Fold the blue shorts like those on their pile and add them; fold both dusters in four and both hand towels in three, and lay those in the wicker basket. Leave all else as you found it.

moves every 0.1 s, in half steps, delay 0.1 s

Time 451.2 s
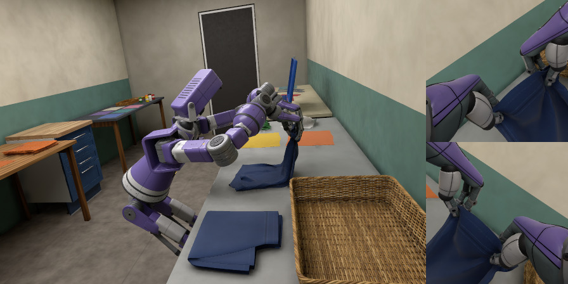C517 R581601568520598506598480505000t515539625i521555627m504552626r488547622e501588512 L590598598515598486412520543000t515460623i519446625m505447625r487452622e536591678

R529532494501500503500 L529534494501500503500
R527536495 L529538494
R527534495501500503500 L527536495501500503500
R527536493 L527536495499500502500
R527534493501500503500 L527536495498500504500
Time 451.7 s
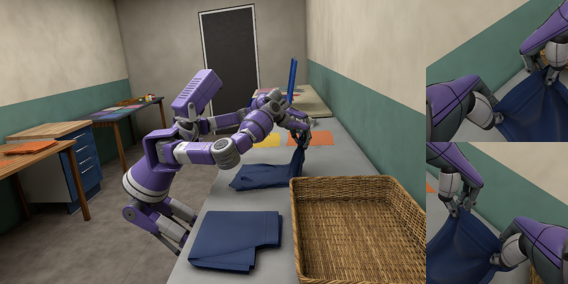C517 R589610567517598507598483505000t515539625i521555626m504552626r488547622e503593514 L597607597513598487411517543000t515460623i519446625m505447625r487452622e537596675

R527536495 L527538493500500504500
R527534495501500503500 L527538495
R527536493 L527538495501500503500
R527536495501500503500 L527538495
R524538496500500504500 L525538494501500503500
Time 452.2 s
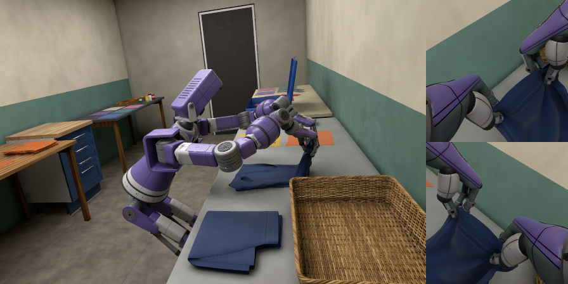C517 R596619565514599508599485505000t515539625i521555626m504552626r488547622e506596518 L604617595510599487411514543000t515460623i519446625m505447625r487452622e538600671

R525536494 L527540495
R525536494501500503500 L527538495501500503500
R524534496 L524538496
R520530496 L520530496501500503500e502502486
R515524496499500502500 L515524496
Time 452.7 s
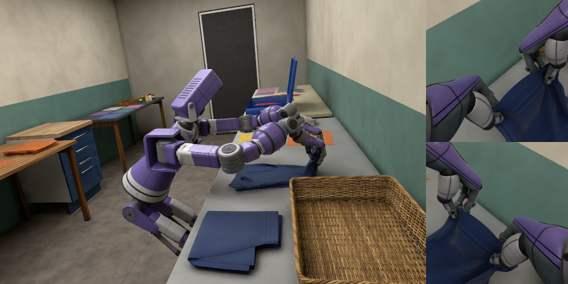C517 R602629564511599509599488505000t515539625i521555626m504552626r488547622e508600522 L611628594507599488411512543000t514460623i519446625m505447625r487452622e539604666

R511516496 L510516498
R507508499 L507510499
R504504502 L503504499
hold
hold
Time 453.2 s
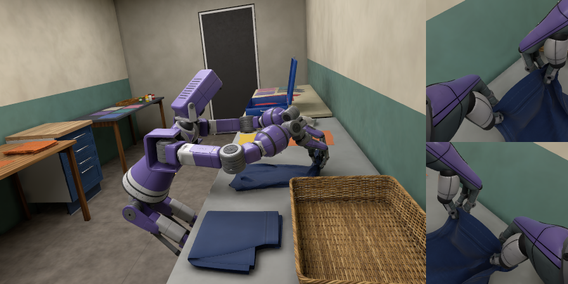C517 R605632564511599508599489505000t515539625i521555626m504552626r488547622e510602524 L613631594507599488410511543000t514460623i519446625m505447625r487452622e539604664

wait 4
R501502498 L502502501
R503506497 L504506500
R510512498 L507512499
R514518498501500498500 L510518498
R519524498 L514526498499500497500
